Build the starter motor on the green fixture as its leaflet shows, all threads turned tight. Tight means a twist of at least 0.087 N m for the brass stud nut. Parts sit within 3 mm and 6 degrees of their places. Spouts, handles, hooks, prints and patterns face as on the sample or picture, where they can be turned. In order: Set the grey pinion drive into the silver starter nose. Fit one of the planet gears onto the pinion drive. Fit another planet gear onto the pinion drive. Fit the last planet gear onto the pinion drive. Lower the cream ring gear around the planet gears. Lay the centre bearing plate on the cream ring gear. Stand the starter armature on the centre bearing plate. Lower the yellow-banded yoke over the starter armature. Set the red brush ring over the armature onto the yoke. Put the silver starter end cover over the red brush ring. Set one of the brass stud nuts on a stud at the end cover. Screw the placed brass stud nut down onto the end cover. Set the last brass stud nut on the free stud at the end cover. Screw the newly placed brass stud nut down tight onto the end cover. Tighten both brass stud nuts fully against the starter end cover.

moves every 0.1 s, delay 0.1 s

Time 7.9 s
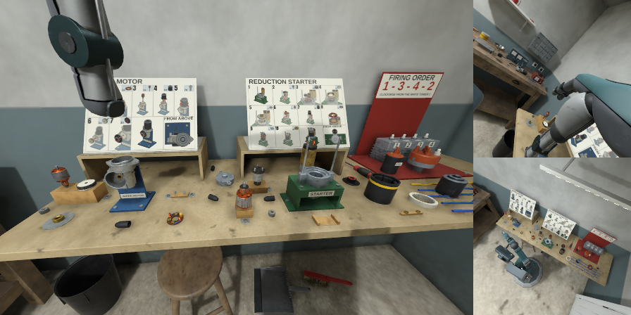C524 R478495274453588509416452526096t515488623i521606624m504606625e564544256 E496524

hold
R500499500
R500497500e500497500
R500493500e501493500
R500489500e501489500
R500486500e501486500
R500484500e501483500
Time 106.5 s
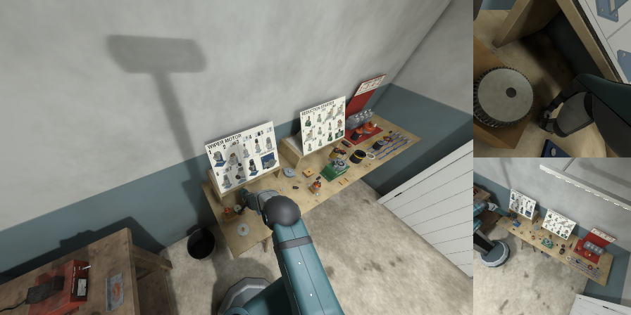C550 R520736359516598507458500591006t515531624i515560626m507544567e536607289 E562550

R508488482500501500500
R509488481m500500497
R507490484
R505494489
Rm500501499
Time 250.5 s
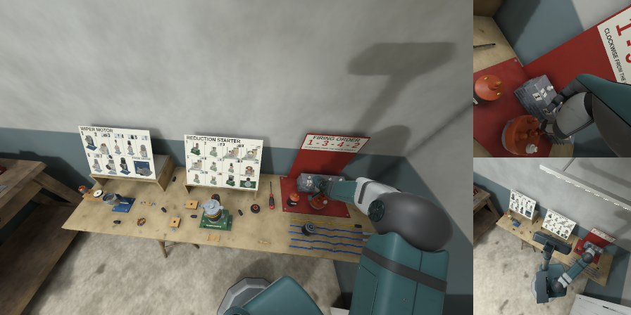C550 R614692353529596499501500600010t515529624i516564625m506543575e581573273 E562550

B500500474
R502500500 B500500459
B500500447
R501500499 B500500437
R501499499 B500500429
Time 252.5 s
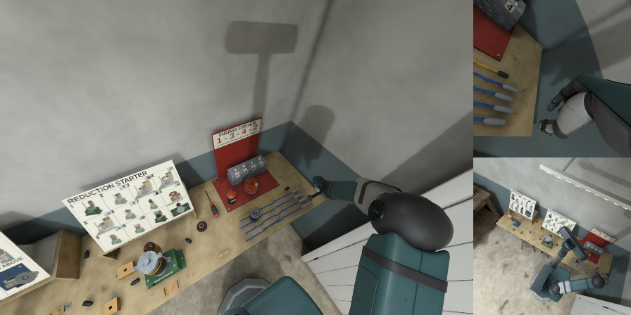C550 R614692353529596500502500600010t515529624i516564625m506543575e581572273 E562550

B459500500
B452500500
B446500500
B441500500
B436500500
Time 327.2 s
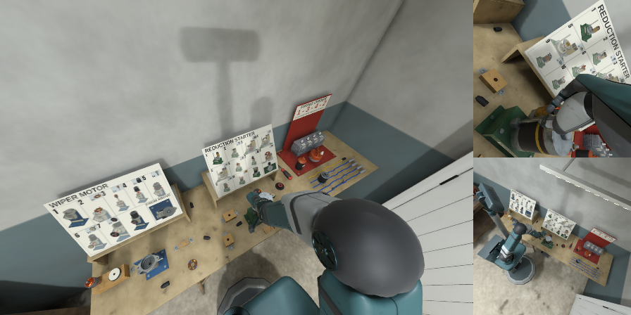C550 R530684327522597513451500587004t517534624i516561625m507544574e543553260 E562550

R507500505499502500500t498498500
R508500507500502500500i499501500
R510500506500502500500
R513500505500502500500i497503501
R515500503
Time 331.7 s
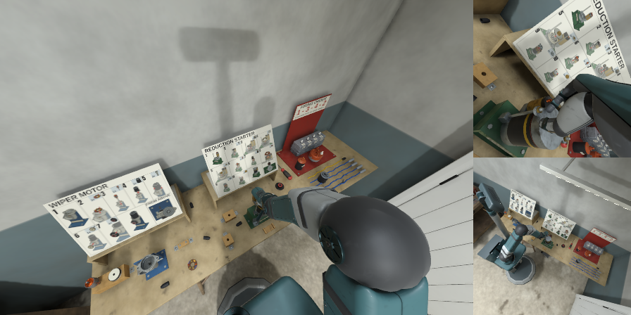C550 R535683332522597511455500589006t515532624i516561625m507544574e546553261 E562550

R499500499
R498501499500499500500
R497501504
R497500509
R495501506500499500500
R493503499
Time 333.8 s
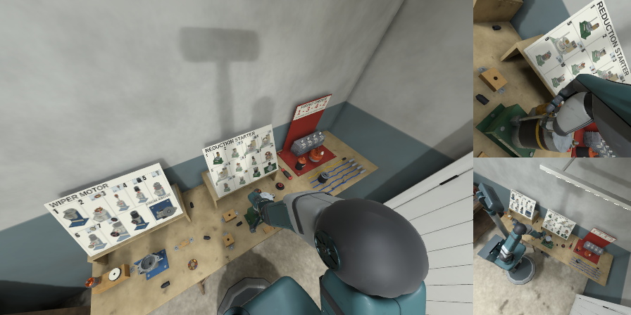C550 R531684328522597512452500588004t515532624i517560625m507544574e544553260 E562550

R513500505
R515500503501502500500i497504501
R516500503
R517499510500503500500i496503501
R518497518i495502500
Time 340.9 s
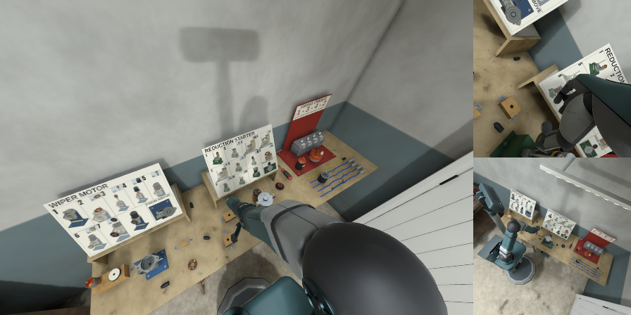C550 R503677316517598514434500576020t517524607i517573608m507544574e534548250 E562550

R469500484499494501500i501493500
R478500489499496501500i501495500
R488500494t500501500i500499499
R495500497500499500500t500496499i501496498m500500499
Rt500499500i500498500m499500500
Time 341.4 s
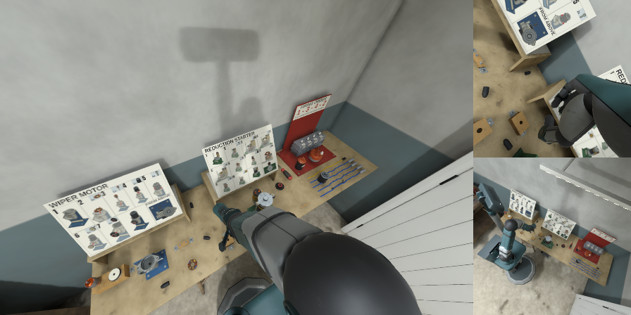C550 R493677311515598514429500571010t517529606i518564607m507544574e530548248 E562550

Rt500500499i500498500
Rt501506498i501495498m500500498
Rt500501500i500499500m500500501
Rt500501501i499501501 B504500500
B514500500
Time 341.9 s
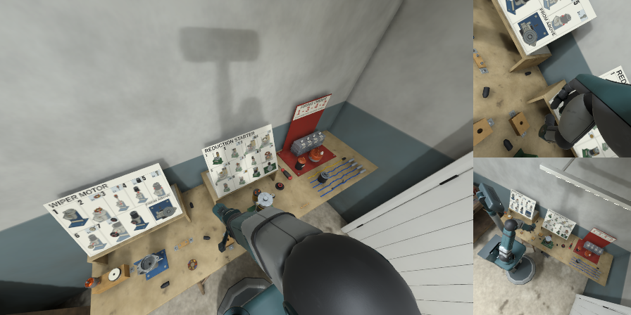C550 R493677311515598514429500571006t518531606i518561607m506543574e530548248 E562550

Ri500501501 B529500500
B543500500
B554500500
B560500501
B561500501
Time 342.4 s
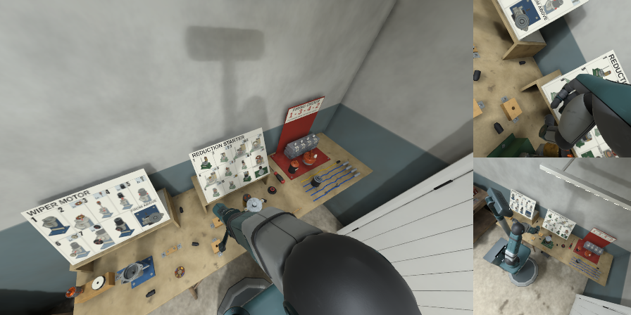C550 R493677311515598514429500571007t517531606i518563608m506543575e530548248 E562550

B556500501
B548500500
B536500500
B521500500
hold
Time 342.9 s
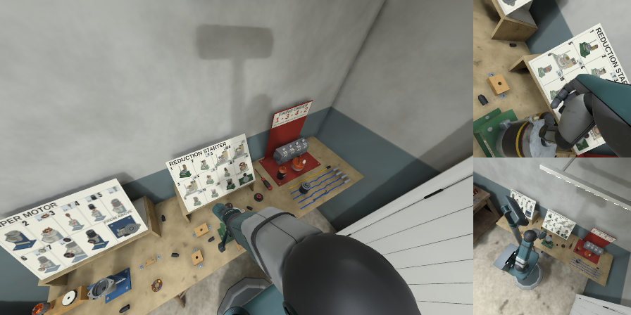C550 R493677311515598514429500571007t517531606i518563608m506543575e528548248 E562550

hold
hold
hold
hold
hold
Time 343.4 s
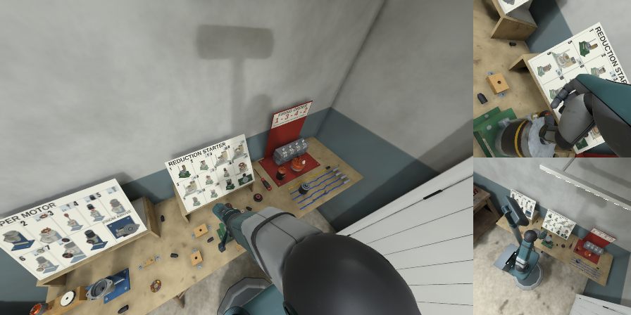C550 R493677311515598514429500571007t517531606i518563608m506543575e529548248 E562550

hold
hold
hold
R501506499
R501513498
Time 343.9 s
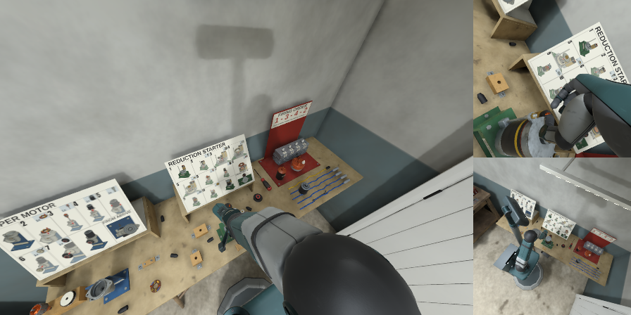C550 R493678311515598514429500571007t517531606i518563608m506543575e529548249 E562550

R501517499
R500517500
R500515500
R500512499
R500507499
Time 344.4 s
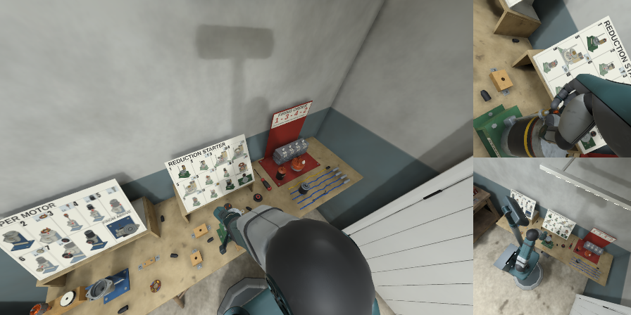C550 R493686310515598514429500571007t517531606i518562608m506543575e526553254 E562550

hold
hold
hold
R500500500502498500500
R500501499505497500500
R500501499507495499500
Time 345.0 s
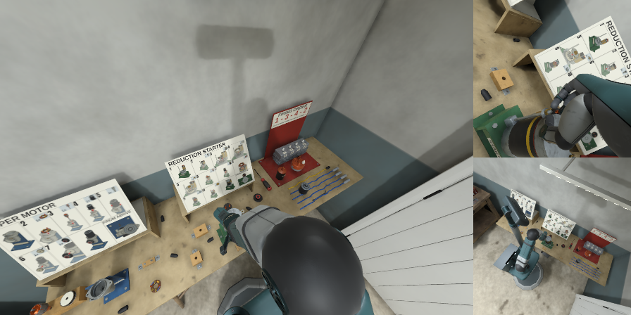C550 R493686310515597518428498569007t517531606i518562608m506543575e526553255 E562550

R500501499508494499500
R500502499508495499500
R500503498506496500500
hold
R500500500501499500500
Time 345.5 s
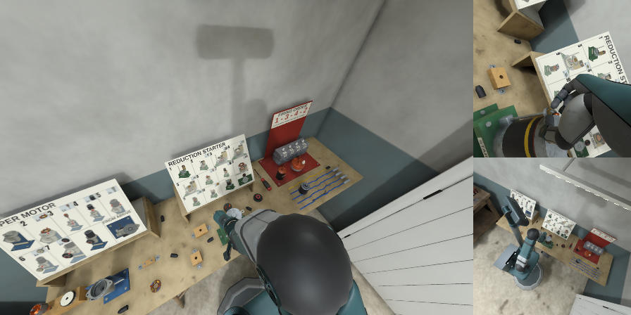C550 R493687310514595530423492563007t517531606i518562608m506543575e525555256 E562550

hold
hold
Rt500505500i500495500
hold
Ri500495500
hold
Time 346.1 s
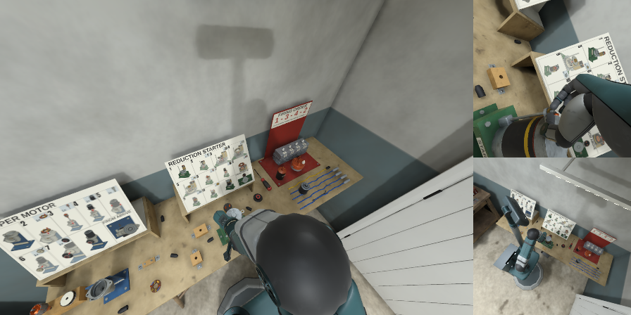C550 R493687311514594530422491562000t517536606i518559609m506543574e525555256 E562550

Rt500499500i500499499
Rt501499499i501496498m500500499
Rt501500498i501495497m500500497
Rt500502499i501495498
Rm500500497
Rt500502499i501495498m500500497
Rt500503499m500500497
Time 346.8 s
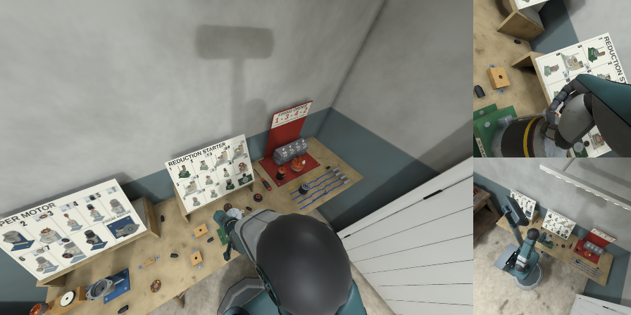C550 R493687311514594530422491562000t518536605i519557608m506544570e525555256 E562550

R501501499i501494497m500500497
R501503499t500504498i501493497
R501505499t500505498
R501505499499502501500i501492496
R501505499497504503500t501506498
R501505499494508505500i502491496
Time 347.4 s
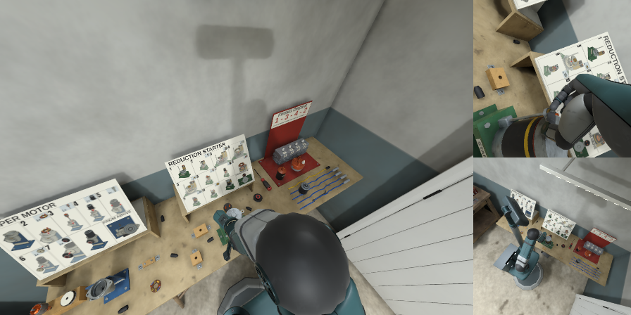C550 R493687311512595528424491565000t517536605i518557608m506543567e524555256 E562550

R502505499493510506500t502507497
R502505499492512508500
R502505499492514509500t502508497i501490495
R501505499492515510500
R501504499492515510500t503509496i502489494m500501499
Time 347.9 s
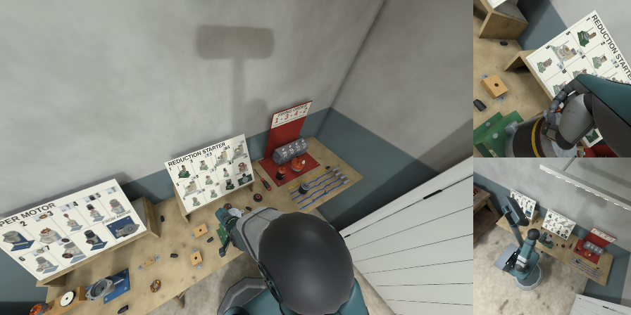C550 R493688310502599514442490581000t516536605i518557608m506543567e525555257 E562550

R502504499493515511500
R502504499494515511500t503511495i502488494m500501499
R501504498494515512500
R501504498494515512500t504512494i502487493m500500499
R501504498495515512500
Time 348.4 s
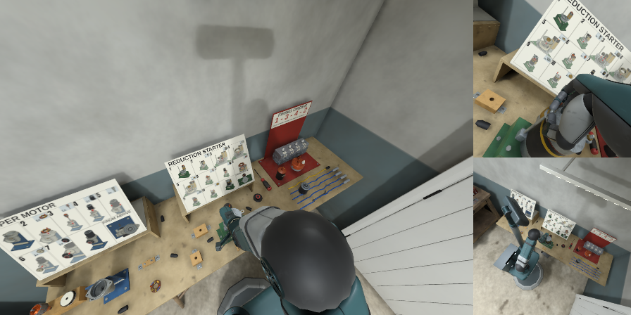C550 R492688310484599504467491594000t516536605i519557608m506545566e526555257 E562550

R501504498496515513500i503486492m500500498
R500504498497513512500t505513493
R500504498498511511500i503485491
R500504499498509508500
R500504499499506506500t505514493i503484490m500500499
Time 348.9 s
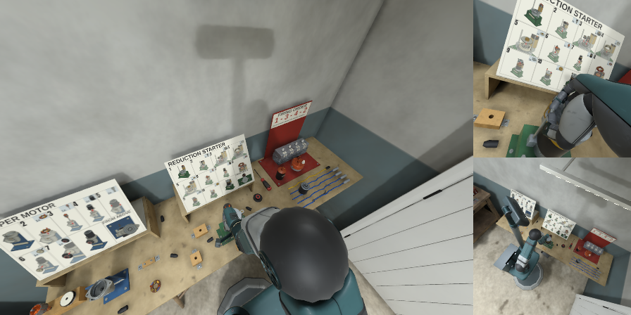C550 R492688310466594505490491599000t516536605i518557608m506545564e526557259 E562550

R500504499500503503500
hold
hold
R499501499t504511495i502487492
R499499499t501504499i500495498
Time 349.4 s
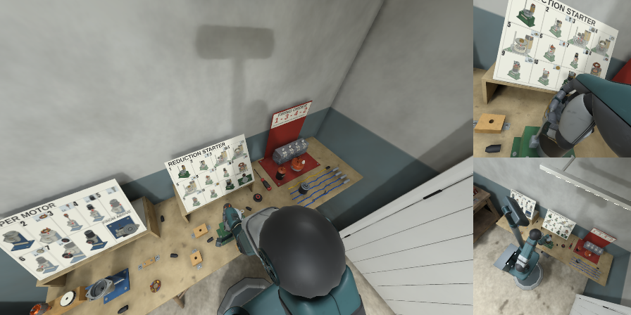C550 R492688310463593506493491599000t516536605i518557608m506545563e526557259 E562550

R499499499t500499500i500501500
Rt500497500i500503500
R500500499500498498500t500495501i500504500
R500499500500495495500t500497500
R500498501501492492500i501502500
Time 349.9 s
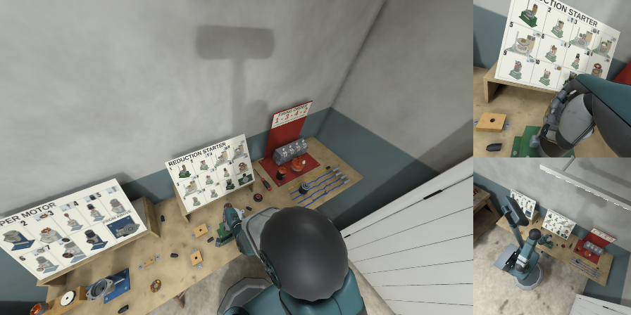C550 R492688309467594505490492599005t516533605i518561608m506545563e526557259 E562550

R500497500502489489500t501500500i501502500m500499504
R499497500503485486500t501499501i500501500m500499507
R499498500503483484500t501499501i499501500m500499507
R499499500502482484500m500500506
R499499500503482484500m500500504
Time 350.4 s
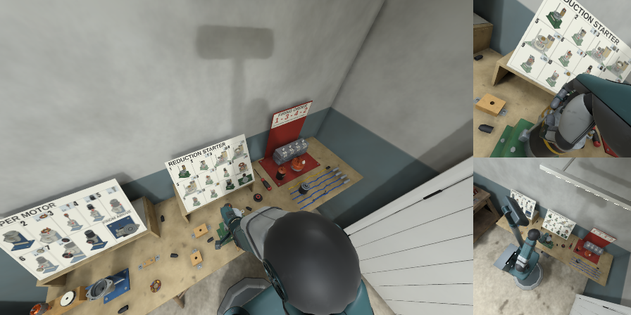C550 R493687309489599503462493592006t517532606i518563608m506543571e527554256 E562550

R499499500504481485500m500500503
R499499500505481486500
R499499500505483488500
R500500500505485490500
R500500500504489492500
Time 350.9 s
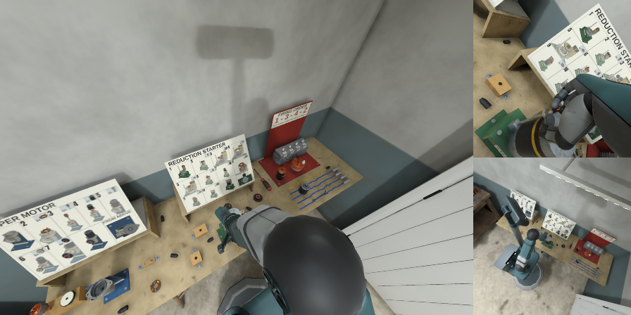C550 R493686310511599512434498575006t517532606i518563608m506543574e526553255 E562550

R500500500503492495500
hold
R500500499
hold
hold
R500500500502498500500
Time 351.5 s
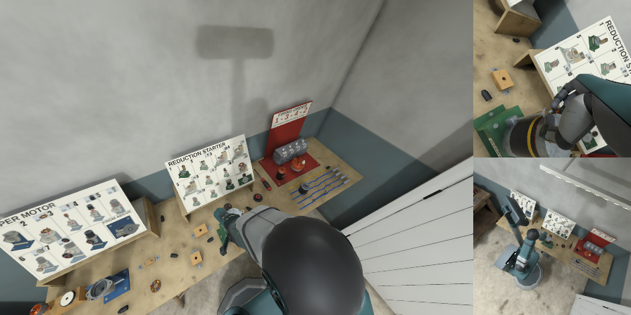C550 R493686310514598515429499571006t517532606i518563608m506543574e526553254 E562550

R500500500504497499500
R500501499506495499500
R500501499508494499500
R500502500508495499500
R500503500506496500500
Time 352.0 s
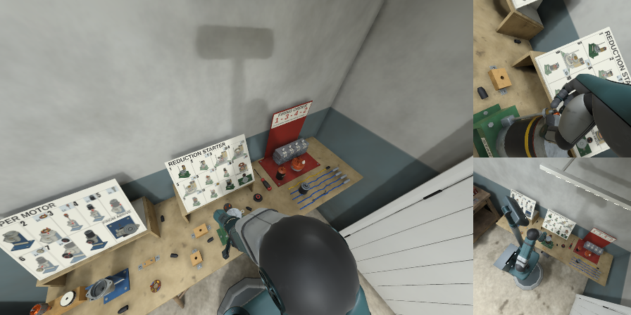C550 R493687311514595527424493564006t517532606i518563608m506543574e525554255 E562550

hold
R500500500501499500500
hold
hold
Rt500504501i500495500
hold
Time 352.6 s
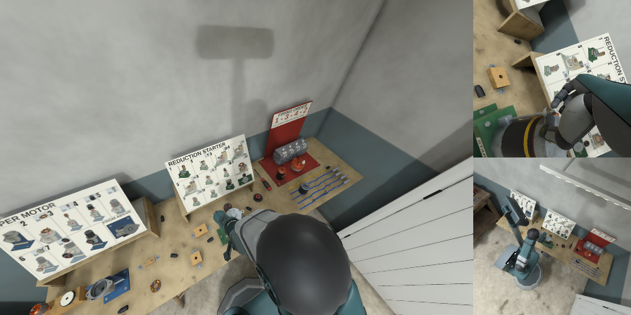C550 R493687311514594530422491562005t517533606i518562608m506543574e525555256 E562550

Ri500494499
Rt501499500i501494500
Rt501500498i501497498
Rt501501498m500500498
R501501499t500503498i500496497m500500497
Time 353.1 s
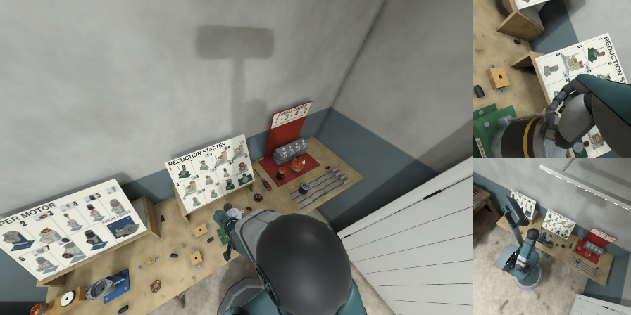C550 R493687311514594530422491562000t518535605i519557608m506543573e525555256 E562550

Rt500503499m500500497
Rt500503499i501495498m500500497
Rt500503499i501494498m500500497
Rt500504498i501494497m500500497
Rt500505498i501493497m500500497
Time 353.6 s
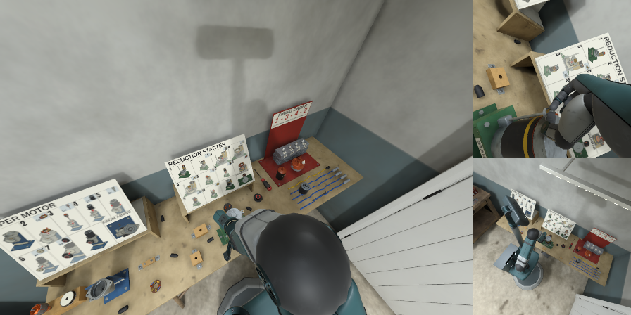C550 R493687311514594530422491562000t518536605i518557608m506543568e525555256 E562550

hold
Rt501506498i502492496m500501498
R501502499t501506497m500501498
R501504499t501507497i502491495m500501499
R501505499499501500500i501490494
R501505499498503501500t501508496m500500501
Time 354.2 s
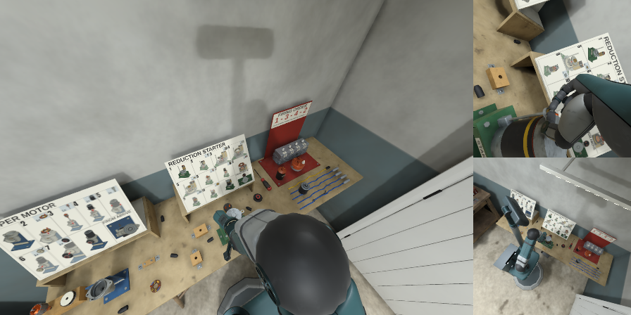C550 R493687311513594530423491563000t518537605i519557608m506544565e524555256 E562550

R501505499496505503500i502489494
R501505499494508505500
R501505499493511507500t502510496i502488493
R501505499492513509500
R502505499492515510500
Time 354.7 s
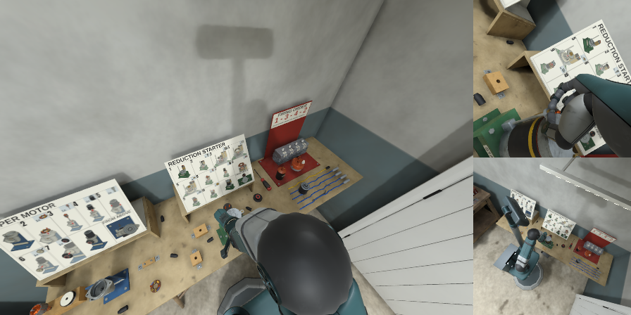C550 R493688311507598519434490575000t517536605i521557608m506544566e525555256 E562550

R502504499492515510500t503511495i501487492m500500499
R502505499492515510500
R502505499493515511500t503512494i502486491
R502505499494516511500
R502505499494515512500t503514493i503485490m500500499
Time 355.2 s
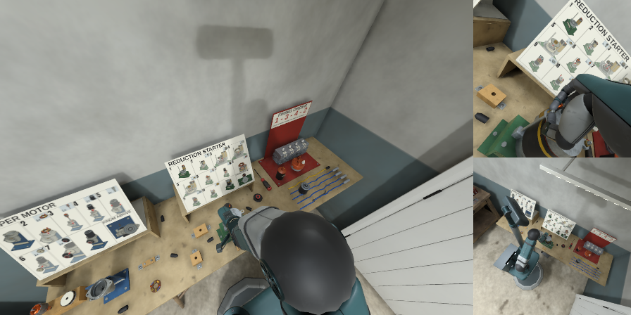C550 R492688310491599506458490590000t517536605i519557608m506544565e526555257 E562550

R501505498495515512500
R501505498496515512500
R501505498496514512500t504515493i502484490m500501499
R501504498497513512500
R500504498498511510500
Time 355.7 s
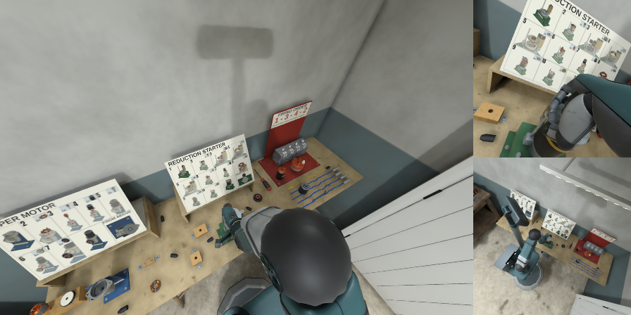C550 R492688310471596504484491598000t516537605i519557608m506545564e526556259 E562550

R500504499498508508500
R500504499499505505500
hold
hold
R499502499t504512494i502485491m500500499
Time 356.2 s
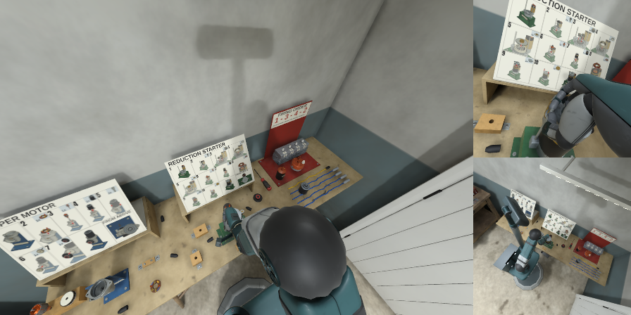C550 R492688310464593506493491599000t516537605i519557608m506545564e526557259 E562550

R499500499t502505498i501493497
Rt500499500i500501500m500500501
R499500499t500497500i500503500m500500501
R500500499500498498500t500495500i500505500
R501499500500496495500t500497500i500504500
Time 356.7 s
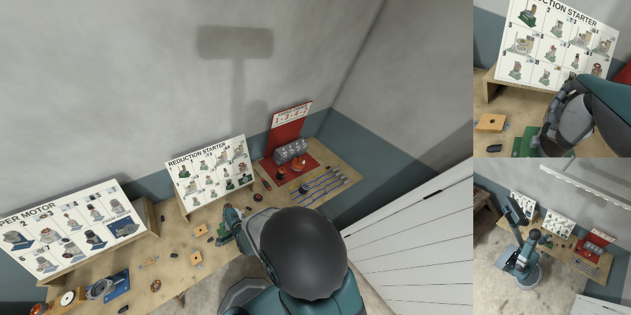C550 R492688309465593505492492599003t516534605i519560608m506545564e526557259 E562550

R500498501501492492500i499503500m500499501
R500497500502489489500t501499501m500499505
R499497500503485486500m500500506
R499498500503483485500i499500499m500500506
R499499500503482484500t501499501m500499505
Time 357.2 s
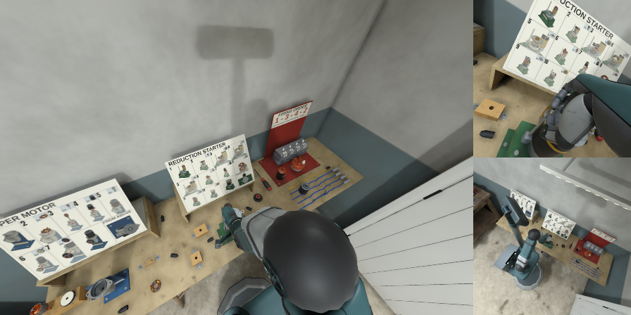C550 R493687310484599503469492595006t517532606i518563608m506545570e527555257 E562550

R499499500503481484500m500499504
R499499500504481485500m500500502
R499499500504481486500m500500501
R499499500505483488500m500500501
R500499500505485490500
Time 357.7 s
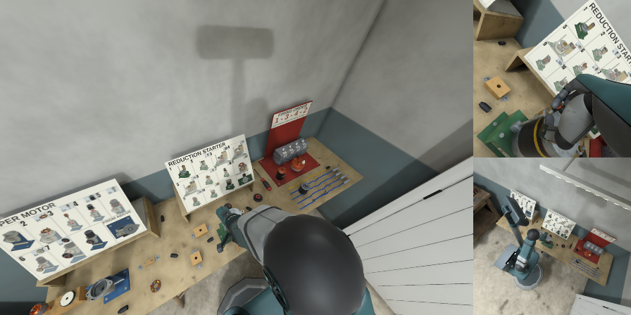C550 R493686310508599509438497579007t518531607i518563608m506543574e526553255 E562550

R500500500504489493500
R500500500502493495500
R500500499501496497500
hold
hold
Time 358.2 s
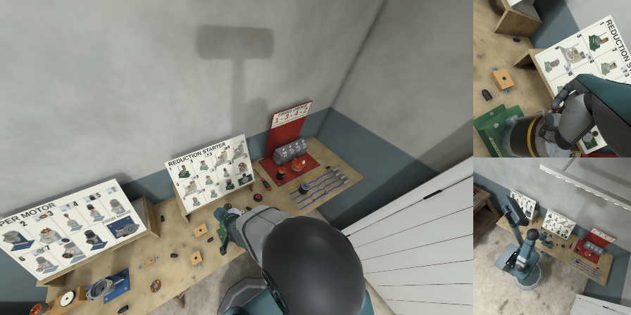C550 R493686310515598515429500570007t518531607i518563608m506543574e526553254 E562550

R500500500
hold
R500501500502499500500
R500501500504497500500
R500501499507495499500
R500501499508494499500
R500502499508495499500
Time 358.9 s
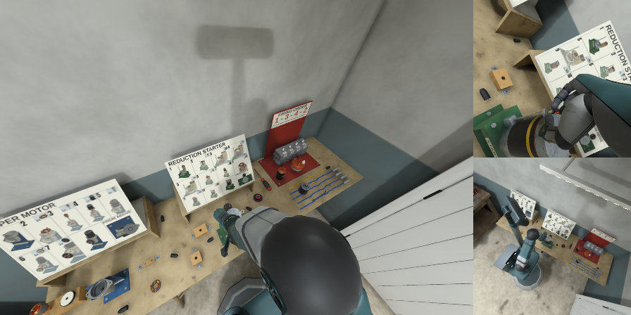C550 R493687310514596523425496566007t518531607i518563608m506543574e525554255 E562550

R500502500506496500500
hold
R500500500501499500500
hold
hold
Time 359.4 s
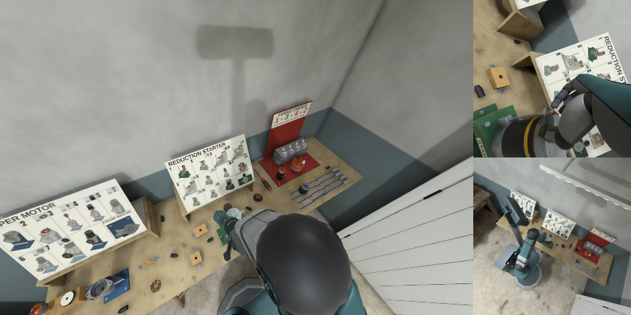C550 R493687311514594530422491562007t518531607i518563608m506543574e525555256 E562550

Rt500505500i501495500
hold
Ri501495500
Ri500495500
Ri499500500
Rt500498499i500498499
Rt501500498i501497498m500500498
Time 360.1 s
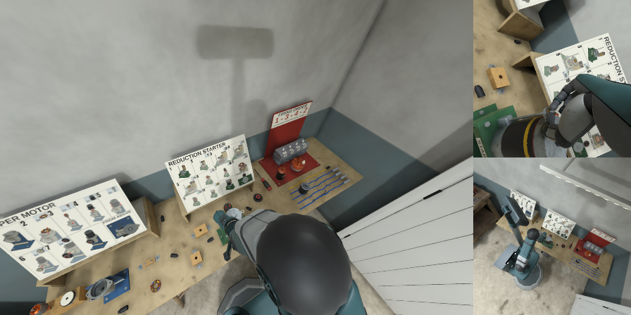C550 R493687311514594530422491562001t518535606i518558608m506543574e525555256 E562550

Rm500500497
Rt500502499i501496498m500500497
Rm500500497
Ri501495498
Rt500503499m500500498
Ri500494498m500500498
R501502499t500504498i500494497
R501504499i501493497
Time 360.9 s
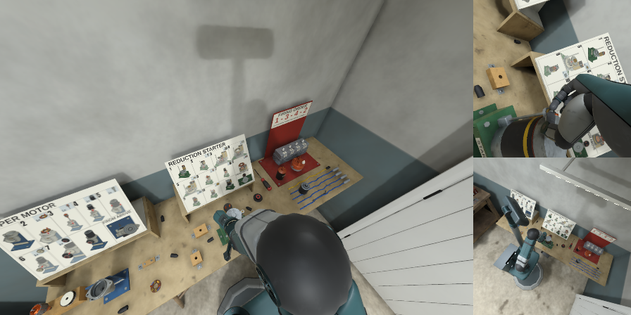C550 R493687311514594530422491562000t518536605i518557608m507544568e525555256 E562550

R501505499499501501500t500505498
R501505499498503502500i502492496
R501505499496506504500t501506498
R502505499493509505500t501507497
R502505499492511507500i501491495m500500499
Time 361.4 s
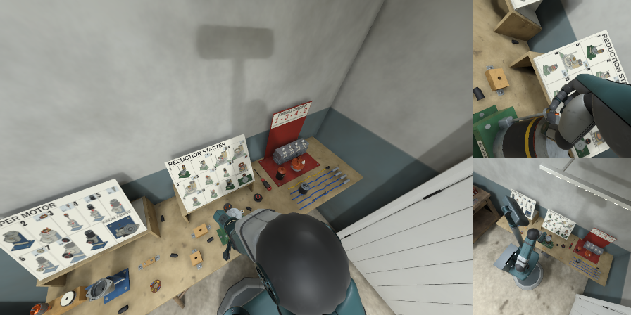C550 R493687311511596526427490567000t517536605i519557608m507544568e525555256 E562550

R502505499492513509500
R502505499492515510500t502509497i501490495
R502505499492515510500
R502504499492515510500t503510496i502489494m500501499
R501505499493515511500
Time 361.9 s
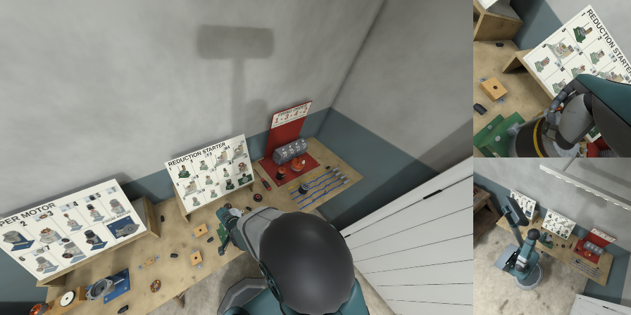C550 R493688310499599511446490584000t517536605i518557607m507544567e526555257 E562550

R501505498494515512500t503511495i503488494
R501504498495515512500
R501504499495515512500t503512494i500486492m500500499
R501503500496515513500
R502503501497514513500t503512494m500500498
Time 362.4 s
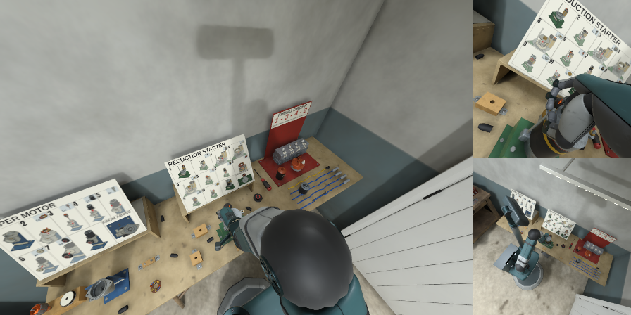C550 R492688310480598504473491596000t516538604i523555607m507545566e526556259 E562550

R504503501497513512500i501486491
R506503501497511510500
R505504500498508508500t504515493i503485490m500500499
R505504500499505505500
hold
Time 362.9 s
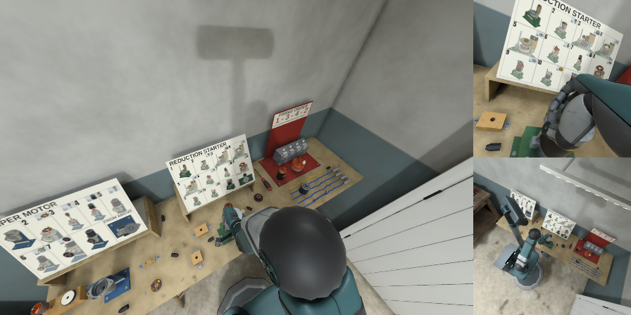C550 R492688310465593506492491599000t517537605i519555608m507545564e527557260 E562550

hold
hold
R503504498t500516490m500501499
R503502497t499508495i502492495
R503500497t499499500i500500501m500499500
